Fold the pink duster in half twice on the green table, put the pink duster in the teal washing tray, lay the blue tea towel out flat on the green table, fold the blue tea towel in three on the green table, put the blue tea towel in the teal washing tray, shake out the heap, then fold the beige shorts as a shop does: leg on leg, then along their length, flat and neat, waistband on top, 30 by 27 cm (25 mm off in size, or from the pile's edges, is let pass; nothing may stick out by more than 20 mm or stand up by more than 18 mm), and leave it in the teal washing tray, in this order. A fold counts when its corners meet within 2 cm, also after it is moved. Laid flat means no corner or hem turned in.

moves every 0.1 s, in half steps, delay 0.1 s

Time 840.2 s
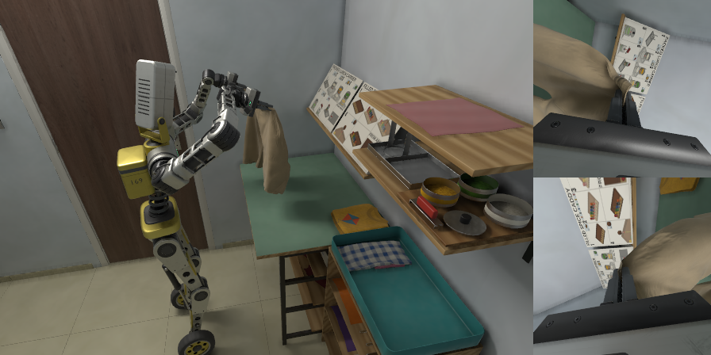C532 R501616573583541538463591483004e460605480 L474616645588540526538408511003e391651658

R505502511e501502508 L500500511
hold
hold
hold
hold
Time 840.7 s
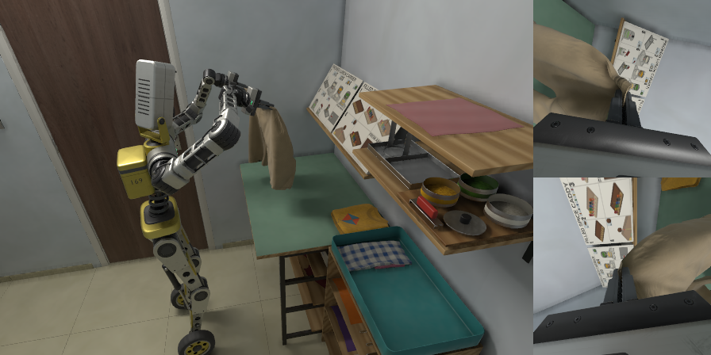C532 R502616575583541539463591482004e461606483 L474616647587540527538408512003e390651658

hold
R500498500 L502498499
hold
hold
hold
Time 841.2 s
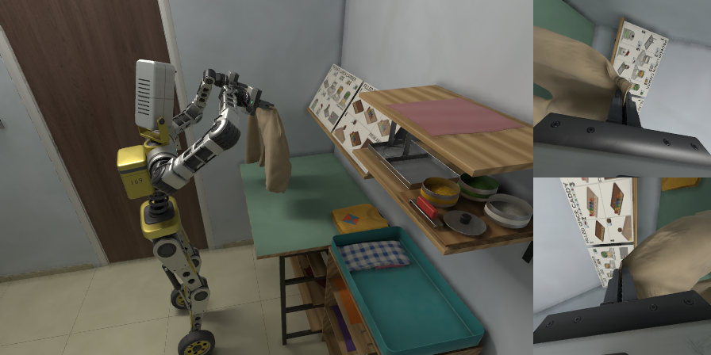C532 R502616575583541539463591482004e461606483 L474616647587540527538408512003e391651658

R504450500507500491500 L503450501502500490500
R510406502511500480500 L508406503506500480500
R510402502510500478500 L509402500508500477500
R505444502507500486500 L507444501504500485500
R493566499493498514500e508510494 L493566499495500513500
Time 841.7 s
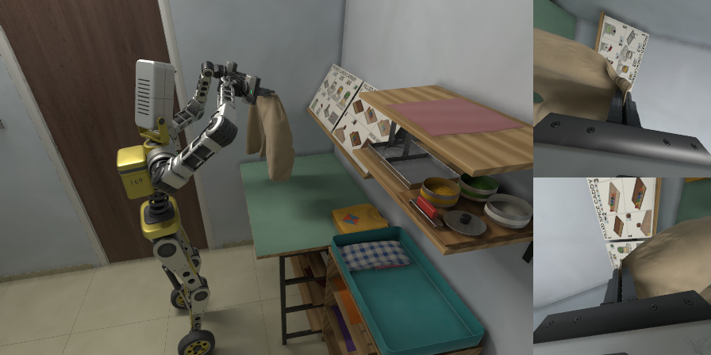C532 R504599576587528541475596489004e459603484 L476599647592528528527404508003e394645656

R480670494482498538500e525532491 L480670494487500541500
R484640494485500531500 L482640495490500533500
R497534497496502506500 L495534498497500508500
R512402502510500478500 L511402504508500477500
R520320506519500459500e469462505 L521318508515500454500
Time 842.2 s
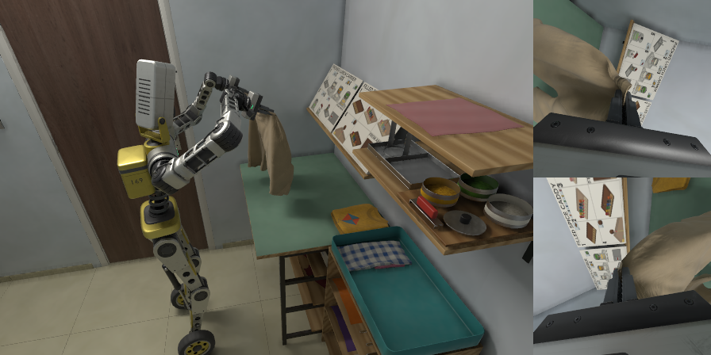C532 R502620575582543539461590481004e462607483 L474620647586544527542410513003e389653659

R515360504516500467500e474468505 L515358504511500465500
R503462501505500491500 L503462501503500492500
R493610499490500522500 L493610499492500523500
R484714494481500541500e539550494 L485714496486500543500
R489686496486500528500 L489684496491498530500
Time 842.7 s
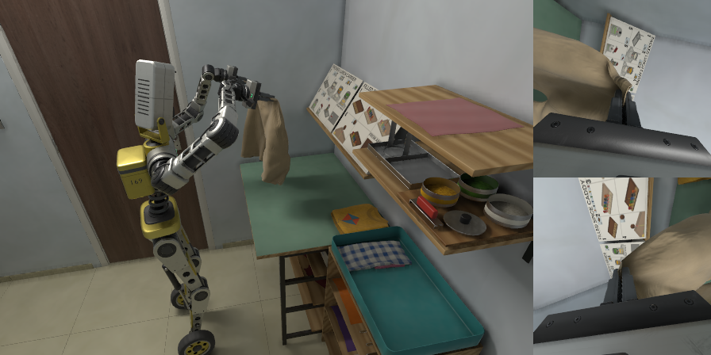C532 R503614576584537540466593484004e460604483 L475613647589537527535407511003e393648657

R497598497496500506500 L495600498498500505500
R498544496502500495500 L497546499501500493500
R497524499503500492500 L498524501503500492500
R501514502502500495500 L500512500
hold
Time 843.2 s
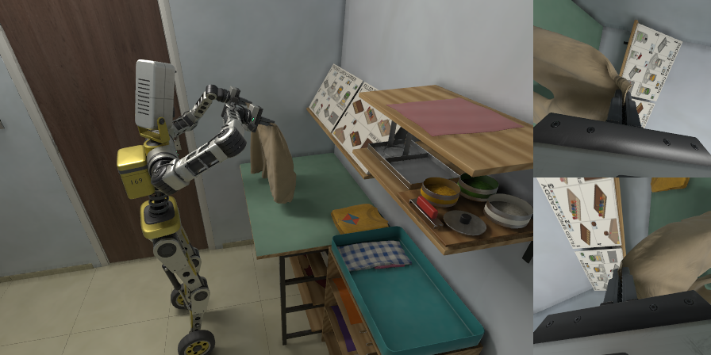C532 R502636575582541539463591482004e465613482 L474636647587541527539409512003e382662660

hold
hold
hold
hold
hold
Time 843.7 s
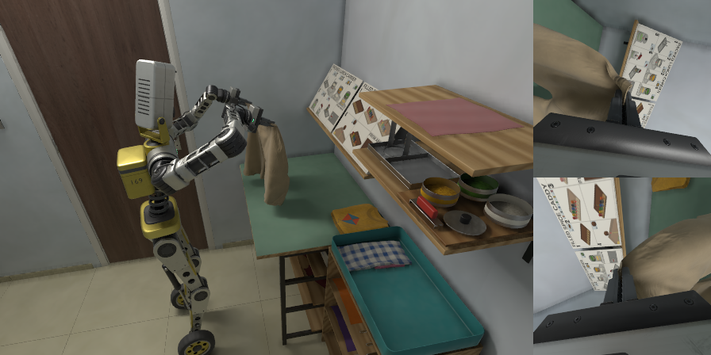C532 R502636575582541539463591482004e465613482 L474636647587541527539409512003e381662660

hold
hold
hold
hold
hold
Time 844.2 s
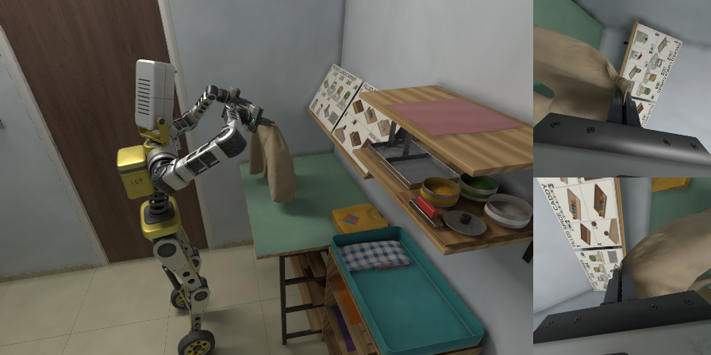C532 R502636575582541539463591482004e465613482 L474636647587541527539409512003e381662660

hold
hold
hold
hold
hold
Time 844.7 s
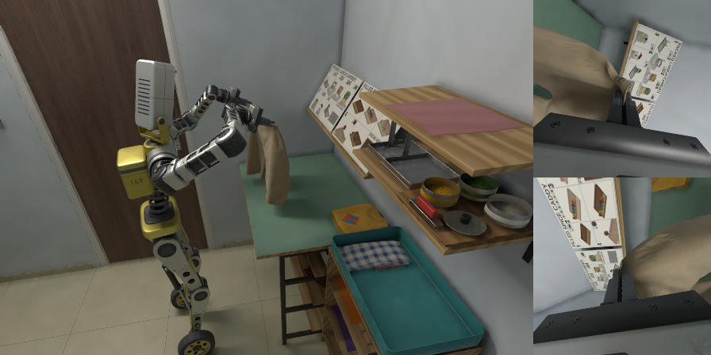C532 R502636575582541539463591482004e465613482 L474636647587541527539409512003e381662660

hold
hold
hold
hold
hold
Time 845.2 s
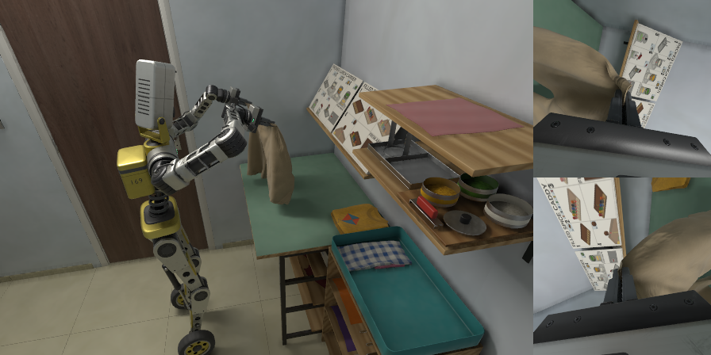C532 R502636575582541539463591482004e465613482 L474636647587541527539409512003e381662660

hold
hold
hold
hold
hold
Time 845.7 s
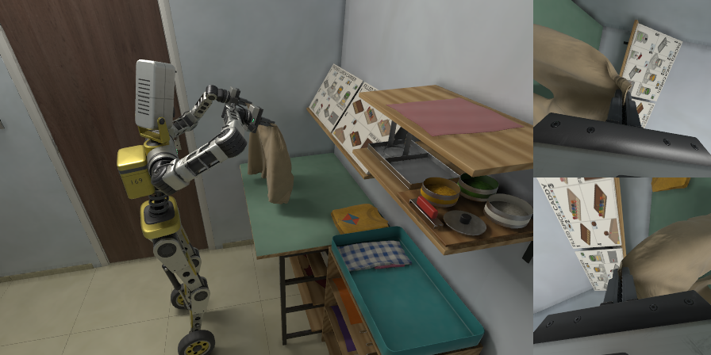C532 R502636575582541539463591482004e465613482 L474636647587541527539409512003e381662660

hold
hold
hold
hold
hold
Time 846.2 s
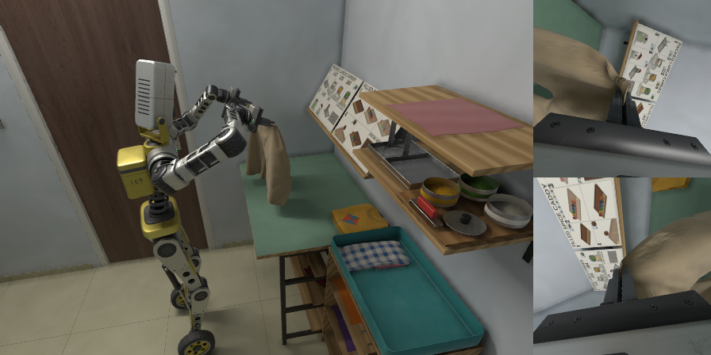C532 R502636575582541539463591482004e465613482 L474636647587541527539409512003e381662660

hold
hold
hold
hold
hold
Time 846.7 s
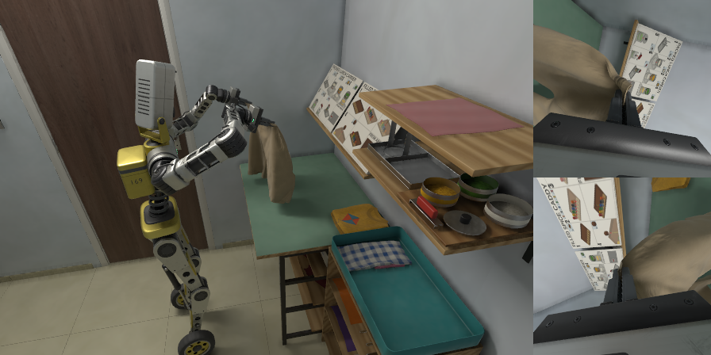C532 R502636575582541539463591482004e465613482 L474636647587541527539409512003e381662660

hold
hold
hold
hold
hold
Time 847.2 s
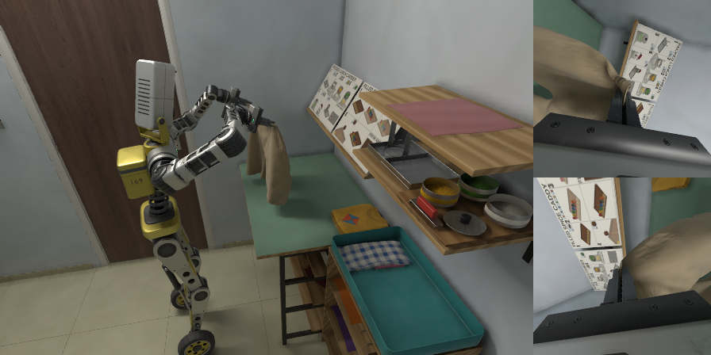C532 R502636575582541539463591482004e465613482 L474636647587541527539409512003e381662660

hold
hold
hold
hold
hold
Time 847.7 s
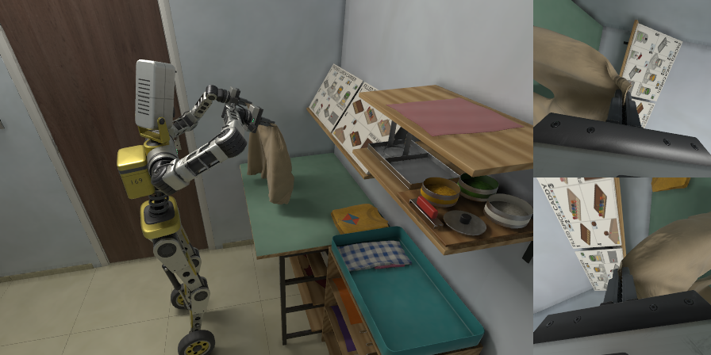C532 R502636575582541539463591482004e465613482 L474636647587541527539409512003e381662660

hold
hold
hold
hold
hold
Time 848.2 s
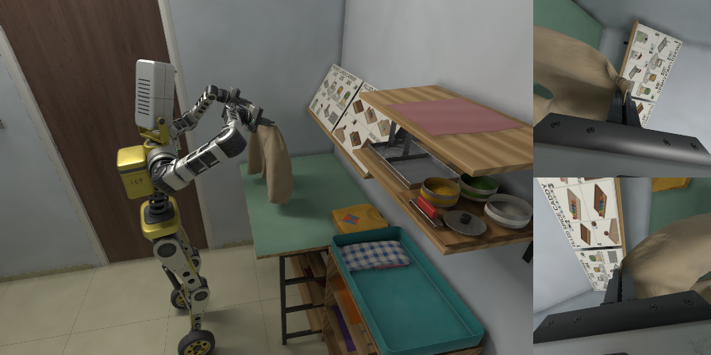C532 R502636575582541539463591482004e465613482 L474636647587541527539409512003e381662660

hold
hold
hold
hold
hold
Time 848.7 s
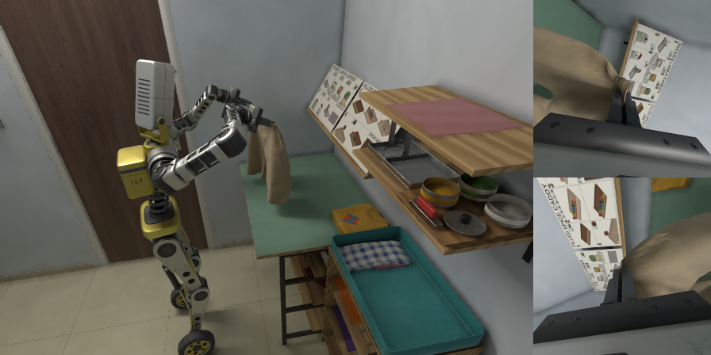C532 R502636575582541539463591482004e465613482 L474636647587541527539409512003e381662660

R499490498497504499500 L500490500507494501500
R499482498495508498500 L498480501512486503500
R499482498492510497500 L498484501516484506500
R508490499492510497500 L507492506516486506500
R541498515496506495500 L541496519510490502500
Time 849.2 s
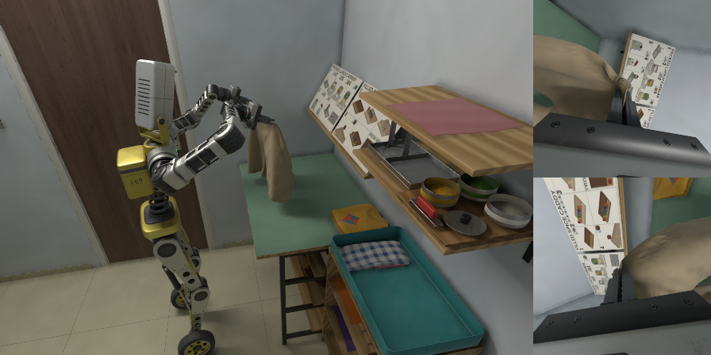C532 R502633575585541532464591480004e464611485 L474633647583541539541409507003e386659659

R581500530500502496500e507514532 L579498531504496498500
R613502545502500495500e512524543 L612502543502500495500
R632498552503500492500e512534558 L632500552503500492500
R637500554502500490500e510542572 L637500554505500491500
R625504548504500489500e505548572 L624504549507500491500
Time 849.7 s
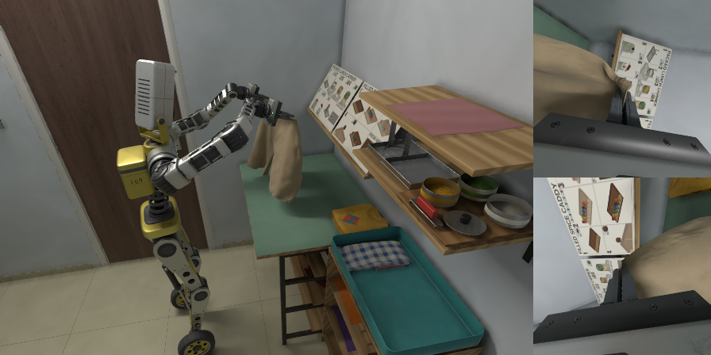C532 R529633585588537530467593481004e466615496 L501633658582537543539408505003e400658653

R607512541504498489500e501548574 L607510541506500489500
R584524533503498488500e497548564 L584522533506500489500
R550546520e501542539 L550546520
R516574506e512538508 L516576506
R489602496500500500500e518536481 L488604497500502500500
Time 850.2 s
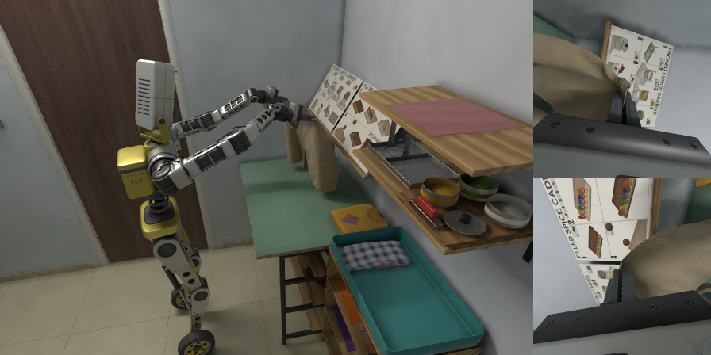C532 R552641594590530532474595483004e467628513 L523641667584530544533406501003e413657643

R468628488500500504500e522540466 L467628490497500503500
R447652479498500510500e523544464 L446650480494500507500
R426666471497500512500e522550460 L426664471494500511500
R405670463497500512500e518554462 L406670464494500511500
R392668457495500513500e513560470 L393668459494500511500
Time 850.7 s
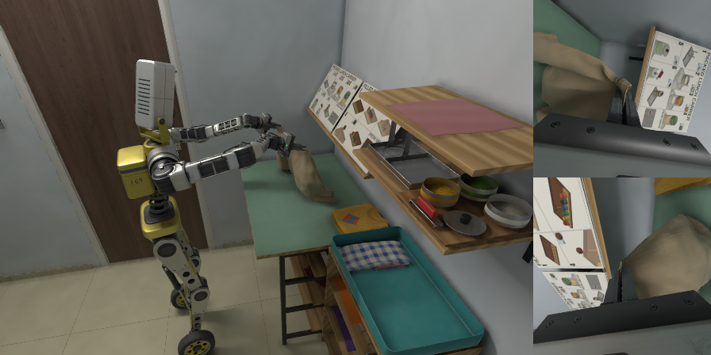C532 R538680589588537531468593481004e472639505 L509680661583537543539408504003e398677649

R384664454495500513500e510566478 L382664455495500513500
R379658452495500513500e503576486 L379658452495500513500
R378648450496500511500e497580493 L377650453494500511500
R382634453497500508500e490580502 L380636454495500509500
R390616458e485574511 L390618456
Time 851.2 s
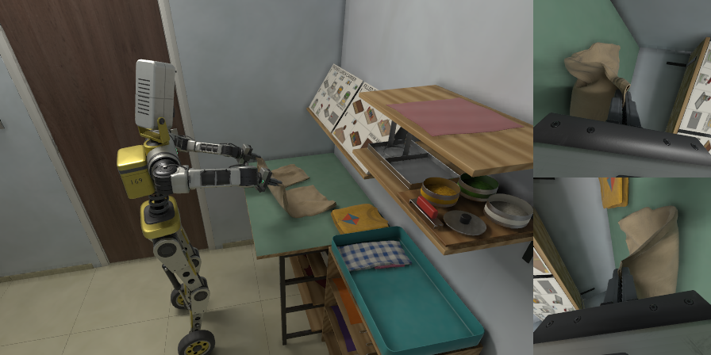C532 R506723576583547530458588478004e474658499 L477723649578547540548413509003e369692651

R403596463e481568512 L403596462
R421574469500502500500e481560511 L421574469499500498500
R442552477501500497500e482548510 L443552479501500497500
R468528488 L467530488
R487512495 L487512495
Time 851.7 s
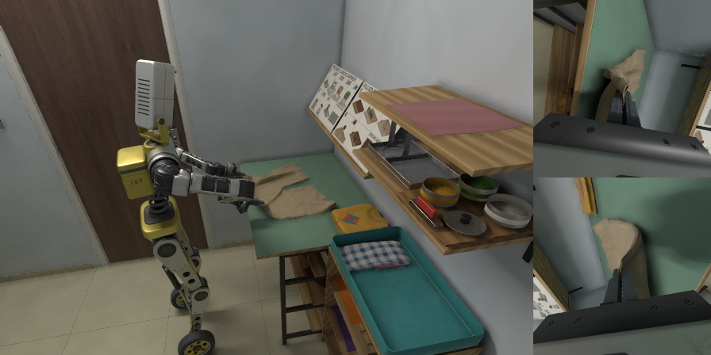C532 R484744567583546530459588478004e469676501 L455744640579547540548413509003e350697647

L497504499
hold
R500500500
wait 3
R494506496502500499500 L493504499499500498500
R486510493504500498500e492524491 L485510496498500494500
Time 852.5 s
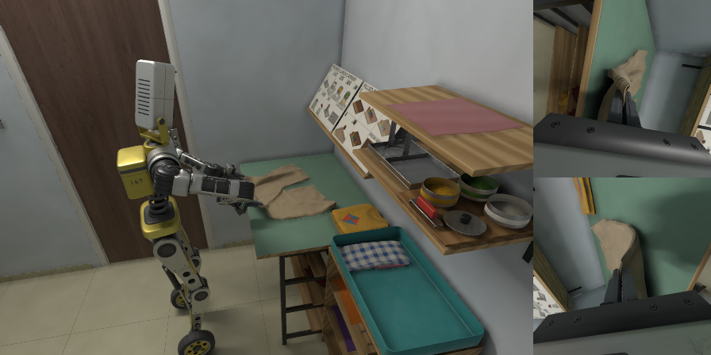C532 R483745567583547530458588478004e469677502 L454745640579547540548413509003e349697647

R479516492505500496500e487538484 L477516492497500493500
R476520489507500495500e484538487 L474520491496502491500
R473524488508498494500e481540486 L472524490497502488500
R471526489508498492500e475548483 L470526491499500487500
R473528488506500489500e469554483 L471528489502500488500
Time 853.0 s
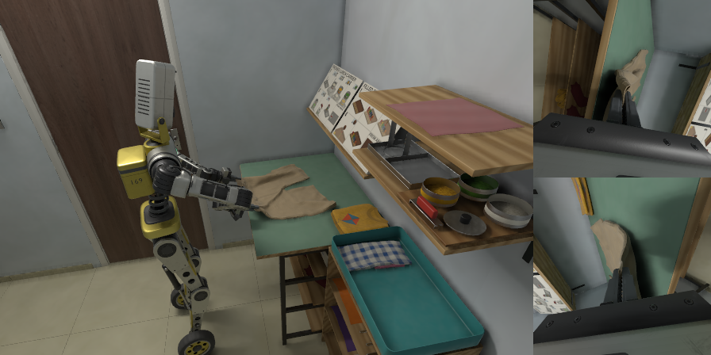C532 R477750565585542533462591483004e465686498 L448750638582542538541409511003e343698644

R473528488506500489500e466552487 L473528488503500488500
R471528489505500487500e464550487 L471530489505500487500
R471528489503500488500e462548488 L471528489506500489500
R472524490504500489500e463544485 L473524488504500489500
R476520491505500491500e465538485 L476520491504500489500
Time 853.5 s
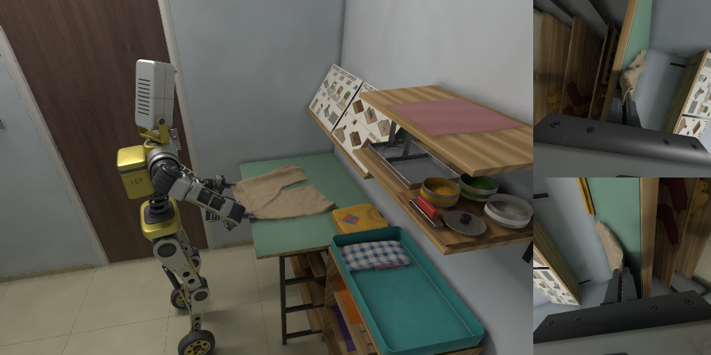C532 R469758562589531534472595487004e456700495 L441758635587531539530405508003e337702638

R481516491503500492500e471528489 L480516494503500492500
R484510494502498495500e479520492 L484510494503500497500
R490504498501498497500
R497502499 L497502499
hold
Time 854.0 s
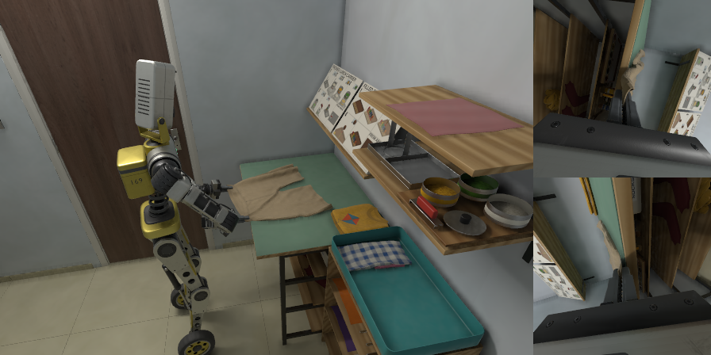C532 R465761560590524536478597490004e449707492 L436761633588525540525403505003e336704635

hold
hold
L500500500499500498500
R500496500500500500512
R503488501
R504488500
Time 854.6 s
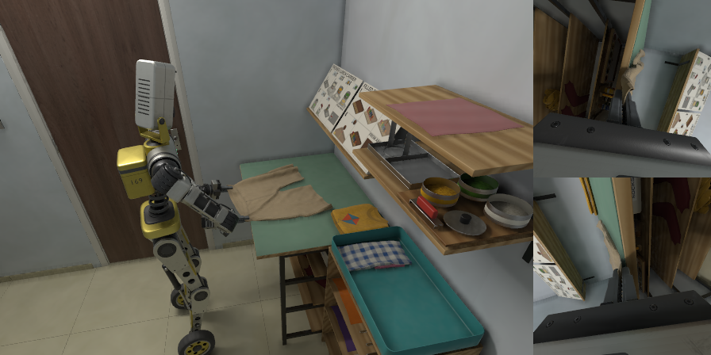C532 R465761560590524536478597490004e449707492 L436761633588524540524403505003e336704635

hold
hold
R500498500
hold
hold
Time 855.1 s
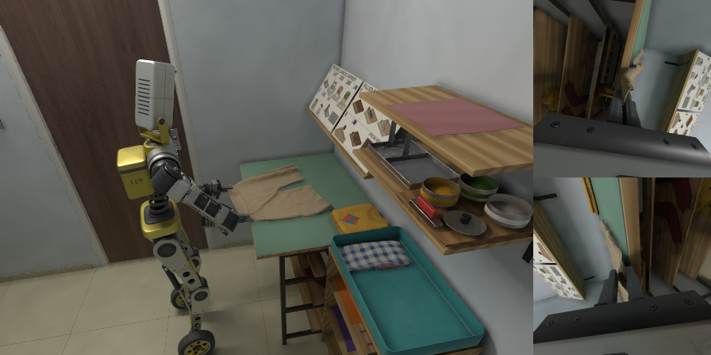C532 R465760560590524536478597490016e450706491 L436761633588524540524403506003e336704635

hold
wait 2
R484500494e488510492
R467500488e477520482
R453498481e473524477
R449494478501502502500e472524471
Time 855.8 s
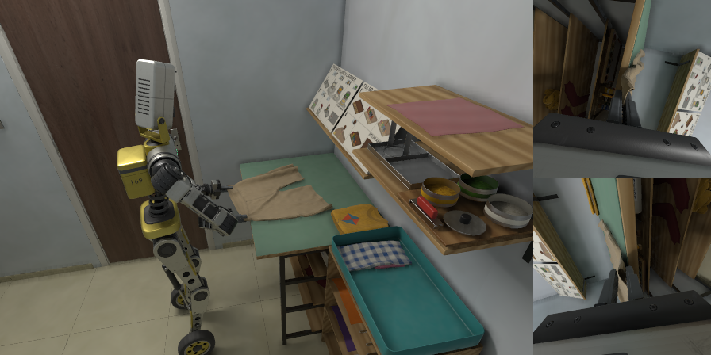C532 R461759558590524536478597489016e448708489 L436761633588524540524403506003e336704635

R469484479506504513500e487510464
R492474482512504523500e509490461
R503460488515504529500e525478461
R504450489514506531500e526476465
R503446492513508529500e523478468
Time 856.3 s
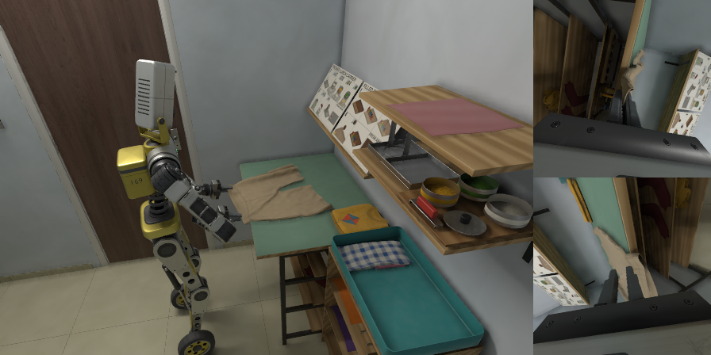C532 R455752553586538535460592499016e447709480 L436761633588524540524403506003e336704635

R505446496514510527500e517480475
R508448499512512528500e513484485
R511450500511516526500e512488493
R513450501511518526500
R517450504511518526500
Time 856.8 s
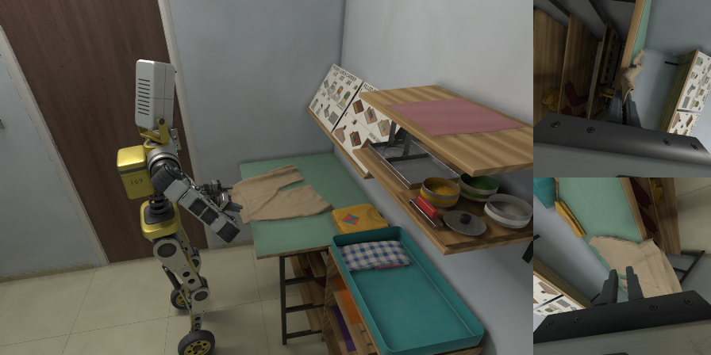C532 R457738552577555531439578515016e452704474 L436761633588524540524403506003e336704635

R520450506509518525500
R523448508509518525500
R526448509509518526500
R526450509511518526500e523478518
R524450509511518526500e525476522
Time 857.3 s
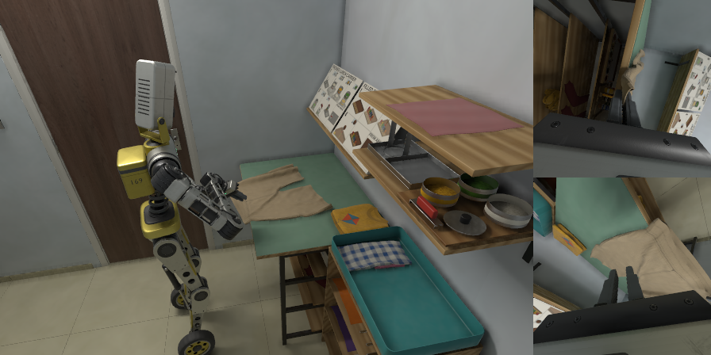C532 R463724554566571524425558533016e455701476 L436761633588524540524403506003e336704635

R524450511509518526500
R524452511509518526500
R524454511509518525500
R522456510508522523500e517478530
R520456511507524521500e525466533
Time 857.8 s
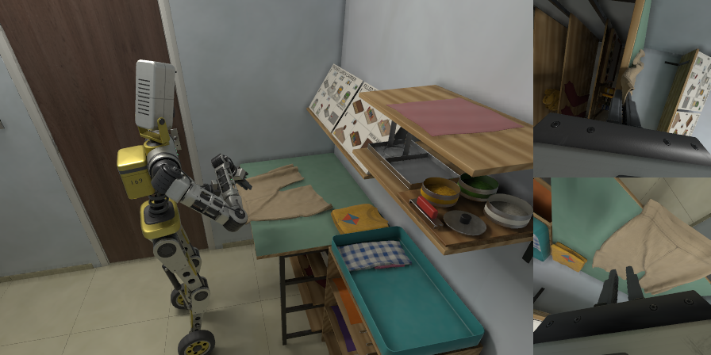C532 R470710557551583521421535551016e459697482 L436761633588524540524403506003e336704635

R521456513505526517500e531454532
R519458514503528518500e536440528
R518458516503528518500e535434524
R517460519503526518500e528440525
R518460521504526520500e522446525
